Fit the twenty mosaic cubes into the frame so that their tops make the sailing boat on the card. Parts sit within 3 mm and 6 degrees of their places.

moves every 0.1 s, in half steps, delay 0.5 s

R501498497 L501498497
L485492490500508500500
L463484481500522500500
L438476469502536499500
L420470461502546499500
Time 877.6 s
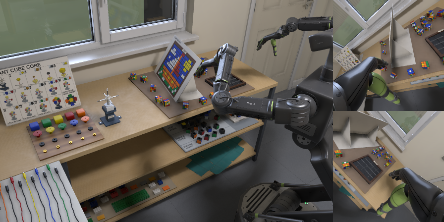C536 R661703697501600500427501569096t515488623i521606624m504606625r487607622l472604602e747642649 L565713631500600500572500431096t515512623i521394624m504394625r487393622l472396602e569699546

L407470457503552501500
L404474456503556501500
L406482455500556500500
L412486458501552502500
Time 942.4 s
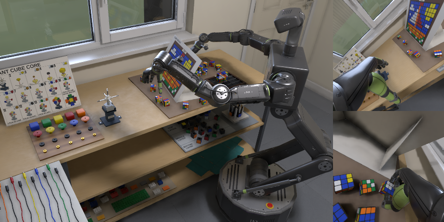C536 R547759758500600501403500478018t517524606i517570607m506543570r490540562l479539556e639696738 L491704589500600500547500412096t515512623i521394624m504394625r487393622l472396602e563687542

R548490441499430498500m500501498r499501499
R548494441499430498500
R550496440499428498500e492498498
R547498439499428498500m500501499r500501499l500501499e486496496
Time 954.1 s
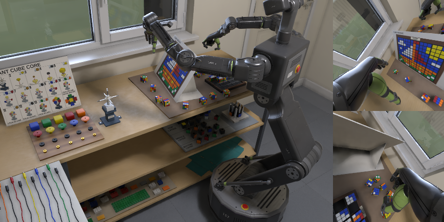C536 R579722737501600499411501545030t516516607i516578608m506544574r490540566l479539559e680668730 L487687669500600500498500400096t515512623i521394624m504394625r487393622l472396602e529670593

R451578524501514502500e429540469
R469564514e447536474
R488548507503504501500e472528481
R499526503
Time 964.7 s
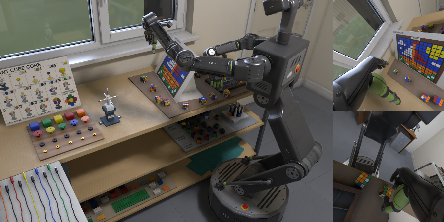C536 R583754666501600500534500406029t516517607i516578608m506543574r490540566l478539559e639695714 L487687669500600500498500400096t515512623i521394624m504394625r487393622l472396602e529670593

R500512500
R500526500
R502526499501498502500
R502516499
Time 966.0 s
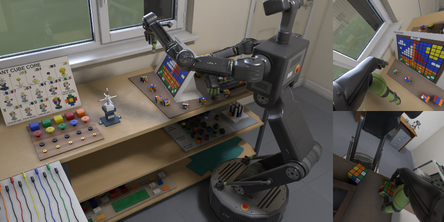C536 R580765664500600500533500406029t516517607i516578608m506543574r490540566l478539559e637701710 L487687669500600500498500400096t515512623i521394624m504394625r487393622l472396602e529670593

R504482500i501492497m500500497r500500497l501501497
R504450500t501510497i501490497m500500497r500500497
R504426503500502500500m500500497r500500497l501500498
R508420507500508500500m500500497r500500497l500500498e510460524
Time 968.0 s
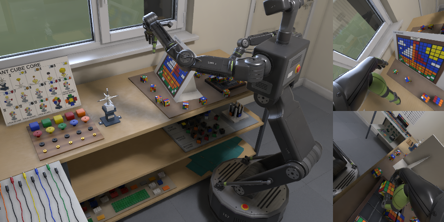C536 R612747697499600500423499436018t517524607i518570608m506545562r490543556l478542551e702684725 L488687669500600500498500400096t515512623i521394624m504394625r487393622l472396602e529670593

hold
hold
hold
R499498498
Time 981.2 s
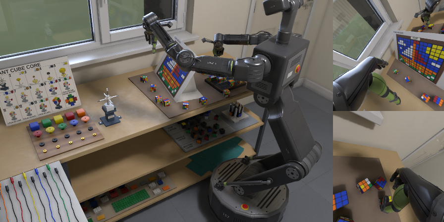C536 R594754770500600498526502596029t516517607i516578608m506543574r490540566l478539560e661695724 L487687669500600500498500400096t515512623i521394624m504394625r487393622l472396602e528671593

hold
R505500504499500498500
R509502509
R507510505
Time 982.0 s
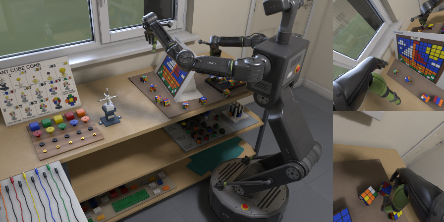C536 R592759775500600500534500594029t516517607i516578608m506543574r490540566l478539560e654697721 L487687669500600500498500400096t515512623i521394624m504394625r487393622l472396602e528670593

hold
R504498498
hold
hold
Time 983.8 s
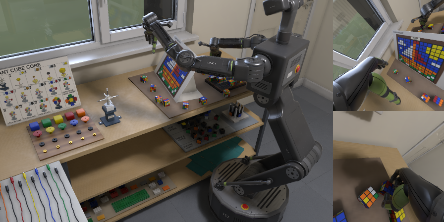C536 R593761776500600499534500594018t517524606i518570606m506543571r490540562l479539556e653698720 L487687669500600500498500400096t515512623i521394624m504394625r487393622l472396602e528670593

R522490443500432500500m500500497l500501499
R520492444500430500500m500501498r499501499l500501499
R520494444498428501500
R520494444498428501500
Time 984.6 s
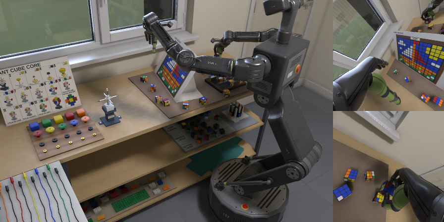C536 R598745761501600501468500595018t517525607i517570608m507544564r490541557l478541552e680691727 L488687669500600500498500400096t515512623i521394624m504394625r487393622l472396602e529670593

R520502444498430501500
R520502444498430501500
R519504447500430500500
R519504447500428500500
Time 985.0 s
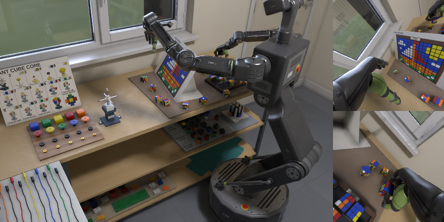C536 R603745749501600501424500565018t517525607i517570608m506545563r490542556l478542551e696687726 L487687669500600500498500400096t515512623i521394624m504394625r487393622l472396602e529670593

R518506445498428501500
R518506448498432501500
R518510449499436498500
R514512459499450498500
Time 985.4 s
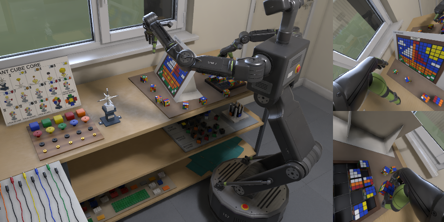C536 R607745737500600501401500517018t517525607i517570608m506545563r490542556l478542551e705684725 L488687669500600500498500400096t515512623i521394624m504394625r487393622l472396602e529670593

R507516476498472501500
R503516489498488501500e490502503
hold
hold
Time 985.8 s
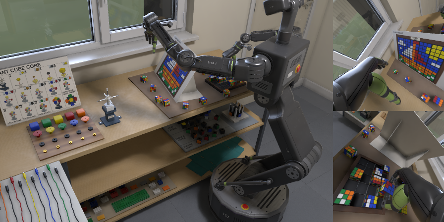C536 R611747725500600501406500465018t517525607i517570608m506545563r490542556l478542551e706684724 L487687669500600500498500400096t515512623i521394624m504394625r487393622l472396602e529670593

R501498497500500500500
hold
R502502499
R503510501498498501500
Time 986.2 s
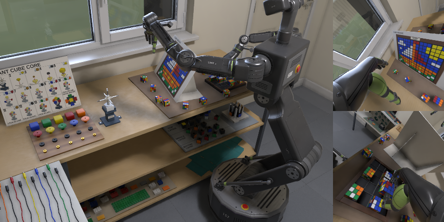C536 R613751721500600500415500447018t517525607i517570608m506545563r490542556l478542551e704685724 L487687669500600500498500400096t515512623i521394624m504394625r487393622l472396602e529670593

R503518501
R501524502
R502526499
R502526499500500500500
R502520499
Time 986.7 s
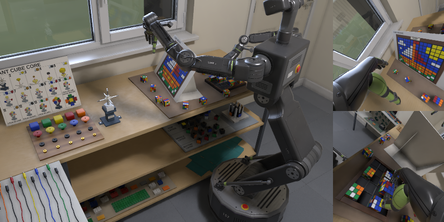C536 R613751721500600500415500447018t517525607i517570608m506545563r490542556l478542551e704685724 L487687669500600500498500400096t515512623i521394624m504394625r487393622l472396602e529670593

R501512497
hold
hold
hold
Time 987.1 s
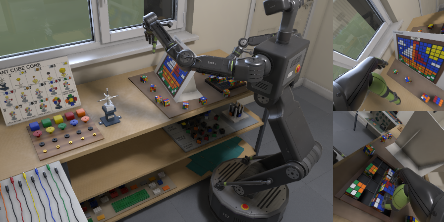C536 R613757721499600499416499446018t517525607i517570608m506545563r490542556l478542551e703687724 L487687669500600500498500400096t515512623i521394624m504394625r487393622l472396602e529670593

Rt500505498i501495498
Rt499500500i500499500
Rt500498500i500502500
Rt500496500i500505500
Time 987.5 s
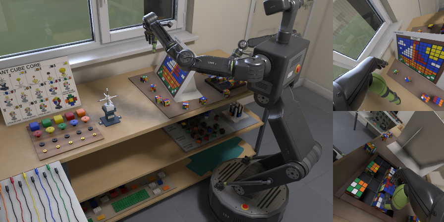C536 R613760721499600499416499447018t517525607i517570608m506545563r490542556l478542551e703689724 L487687669500600500498500400096t515512623i521394624m504394625r487393622l472396602e529670593

Rt499493501i499507500m500499503r500499502l500499501
Rt499494500m500499506r500497503l500500503
Rr500499506l500499503
Rm500500506r500500504l501498506
Rm500500505r500499503
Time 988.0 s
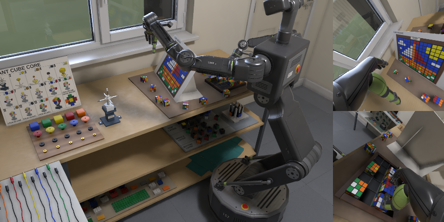C536 R613760721499600499416499447021t517523607i517572608m506545563r490542556l478542551e703689724 L487687669500600500498500400096t515512623i521394624m504394625r487393622l472396602e529670593

Rm500499505r500500502l500500503
R497488499r500500502l500500502
R494468501500504500500r500500502
R481460510500512500500r500500502
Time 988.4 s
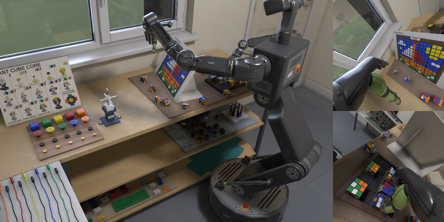C536 R613760721499600499416499447030t516516607i516578608m506544568r490540561l478541554e703689724 L487687669500600500498500400096t515512623i521394624m504394625r487393622l472396602e529670593

R459466524500524500500
R440478532500532500500r500501501
R431486537502536499500
R429492537502538499500e445500511
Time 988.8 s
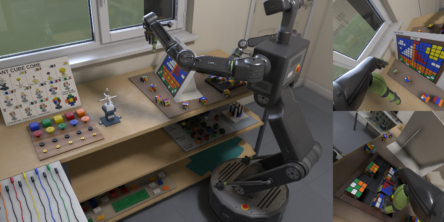C536 R613758721500600499415499447029t516516607i516578608m506543574r490540564l478540559e702689724 L487687669500600500498500400096t515512623i521394624m504394625r487393622l472396602e529670593

R432496538503538501500
R432498538503538501500
R432502538502538499500
R436508536500536500500
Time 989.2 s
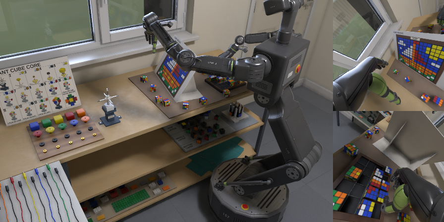C536 R603752727500600499407499464029t516516607i516578608m506543574r490540566l478539559e698688726 L488687669500600500498500400096t515512623i521394624m504394625r487393622l472396602e529670593

R441514534501532502500
R458524522503524501500
R479532511503514501500
R495528503
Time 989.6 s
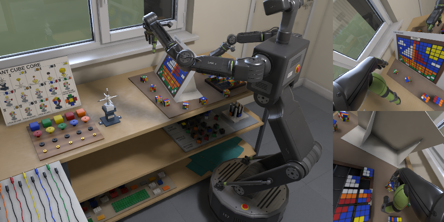C536 R587752736500600499400500493029t516516607i516578608m506543574r490540566l478539559e686688728 L487687669500600500498500400096t515512623i521394624m504394625r487393622l472396602e529670593

R500512500
hold
hold
R504508503499502498500
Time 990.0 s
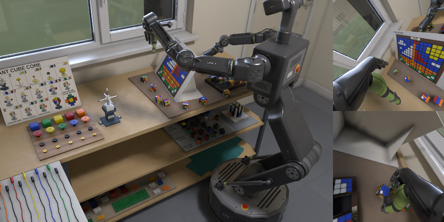C536 R575756743500600499401500514029t516516607i516578608m506543574r490540566l478539559e673691727 L487687669500600500498500400096t515512623i521394624m504394625r487393622l472396602e529670593

R505516504
R504520503e490504498
R502520499
R502510499
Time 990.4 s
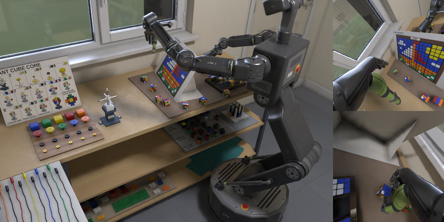C536 R575759743500600500401500515029t516516607i516578608m506543574r490540566l478539559e671693726 L487687669500600500498500400096t515512623i521394624m504394625r487393622l472396602e528670593

hold
hold
R501498497
hold
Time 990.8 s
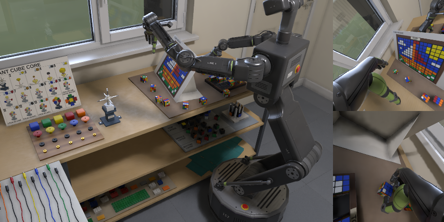C536 R575763744501600500401501516029t516516607i516578608m506543574r490540566l478539559e671694726 L487687669500600500498500400096t515512623i521394624m504394625r487393622l472396602e529670593

hold
hold
R501498497
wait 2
R501496497t501505500i501495500
R502494499t502512500i502489500
Ri502488500
Rt500502499i500499499
Ri500498498m500500498r500500499l501500499
Rt500505497i501494496m500500497r500500497l501500497
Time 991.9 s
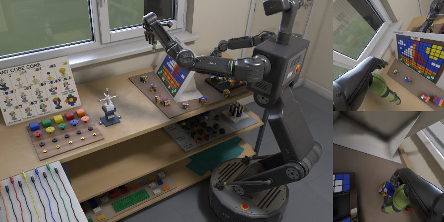C536 R575765744501600500401501516029t516516607i516578608m506543574r490540566l478539559e670695726 L487687669500600500498500400096t515512623i521394624m504394625r487393622l472396602e529670593

Rt500507498i501492497m500500497
R501492497m500500497r500500497l501500497
R501464497t501510497i501490497m500500497r500500497
R501434497502502499500m500500497l500500498
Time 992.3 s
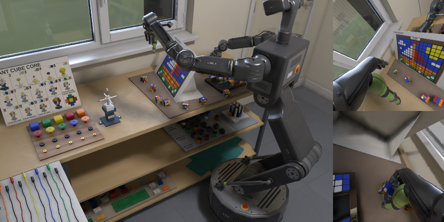C536 R576764744501600500401501516018t517524607i517570608m506543574r490540566l478539559e670694726 L487687669500600500498500400096t515512623i521394624m504394625r487393622l472396602e529670593

R505422493502508499500t501511497m500500497r500500497l500500498
R512428484500514500500m500500497l500500498
R526454464500532500500m500500497r500501497l500501498e531492504
R537480446500550500500e536524495
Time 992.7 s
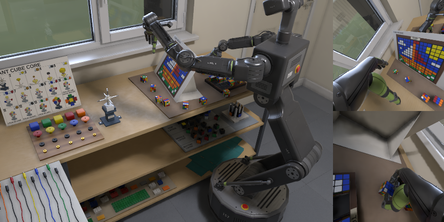C536 R575764744501600499401501516018t516523606i517569607m507543570r490540563l479540556e670694726 L487687669500600500498500400096t515512623i521394624m504394625r487393622l472396602e529670593

R541492437500562500500t501511496m500501498l500501499e527538490
R546496433500568500500r499501499l500501499
R543502432501568502500
R541508436501562502500
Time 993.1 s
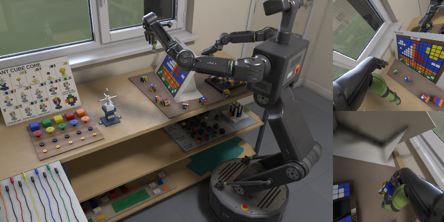C536 R576749742501600500402501521018t517524607i517569607m507543566r490540559l479540553e674688728 L487687669500600500498500400096t515512623i521394624m504394625r487393622l472396602e528670593

R529514453500546500500m500501499r500501499
R518520475499526498500
R509518486
R503508494499502498500
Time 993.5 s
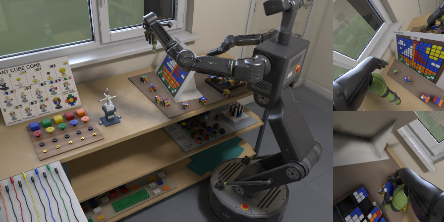C536 R585746729501600500421501561018t517524607i517569607m507544564r490541557l478541552e681694726 L487687669500600500498500400096t515512623i521394624m504394625r487393622l472396602e529671593

hold
R502498499
hold
hold
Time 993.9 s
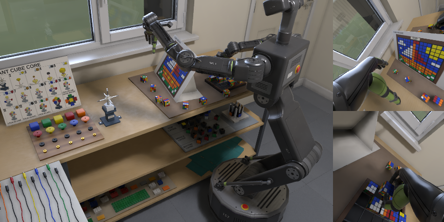C536 R592749720499600501447499585019t517524607i517569607m506545563r490542556l478541551e679700724 L487687669500600500498500400096t515512623i521394624m504394625r487393622l472396602e529670593

hold
hold
R503500501
hold
R502498499
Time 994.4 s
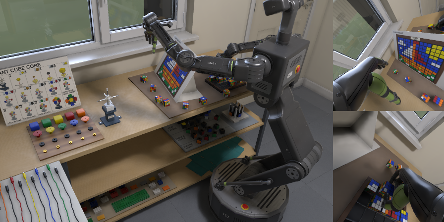C536 R592750719500600500447500585019t517524607i517569607m506545563r490542556l478541551e678700724 L487687669500600500498500400096t515512623i521394624m504394625r487393622l472396602e529670593

hold
R501500497
R501508497498498501500
R501516497
R502522499
R502524499
R502526499
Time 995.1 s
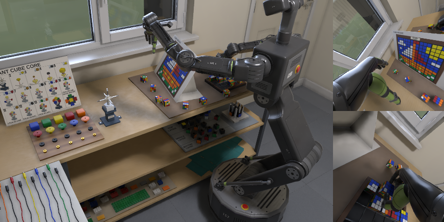C536 R592750719500600500447500585019t517524607i517569607m506545563r490542556l478541551e678700724 L487687669500600500498500400096t515512623i521394624m504394625r487393622l472396602e529670593

R501524497e499504498
R502516499
R500506500
hold
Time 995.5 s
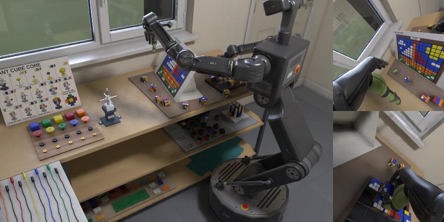C536 R592755719500600499447501585019t517524607i517569607m506545563r490542556l478541551e679702723 L487687669500600500498500400096t515512623i521394624m504394625r487393622l472396602e529670593

hold
R502498499t500510496i501491497r500501500
Rt500504499i501496499
Rt500499500i500501500r500499500
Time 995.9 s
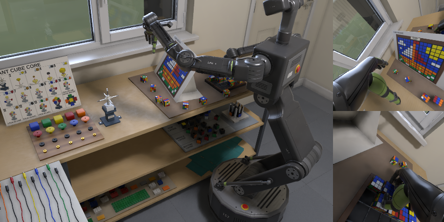C536 R592760719500600499447501585019t517524607i517569607m506545563r490542556l478541551e679703723 L487687669500600500498500400096t515512623i521394624m504394625r487393622l472396602e529670593

Rt500497500i500503500r500499500
Rt499495500i499505500
Rt497493501i499507500m500499504r500499502l500499502
Rt499495500i499505500m500498507r500499506l500499503
Rm500498508
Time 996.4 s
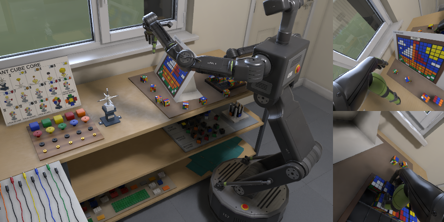C536 R592760719500600499447501585019t517524607i517569608m506545563r490543556l478541551e679703723 L487687669500600500498500400096t515512623i521394624m504394625r487393622l472396602e529670593

Rm500500506l501499505
Rt501499500m500501504r500500502
Rr500500502l501499504
R499484503m500500502r500500502l500500502
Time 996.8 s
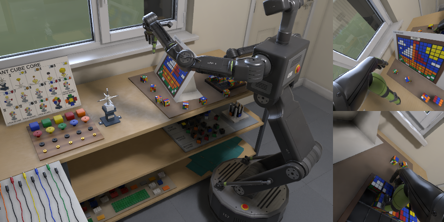C536 R592760719500600499447501585026t515519607i516575608m507545564r490541557l478541552e679703723 L487687669500600500498500400096t515512623i521394624m504394625r487393622l472396602e529670593

R497464506r500500502
R482458530500498500500t500501500l500500501
R465468557500496500500r500500501
R450478576500494500500
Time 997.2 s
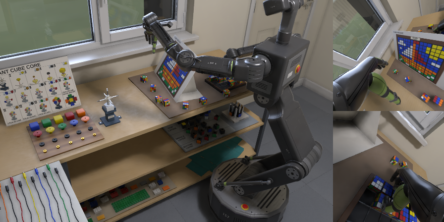C536 R592760719500600499447501585029t515516607i516577608m506544572r490541563l479540557e679703723 L487687669500600500498500400096t515512623i521394624m504394625r487393622l472396602e529670593

R446488585500494500500e459482504
R446494590501496502500e454484502
R446502590503496501500e446490497
R448510582503494501500
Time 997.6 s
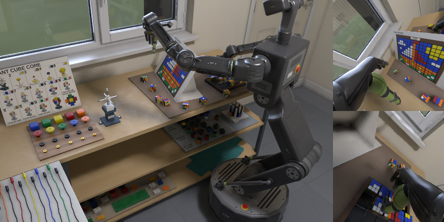C536 R590754722500600499446501584030t516516607i516577608m506544574r490541565l479539559e678701724 L487687669500600500498500400096t515512623i521394624m504394625r487393622l472396602e529670593

R456516571
R472526549501498502500
R487532523
R498524505
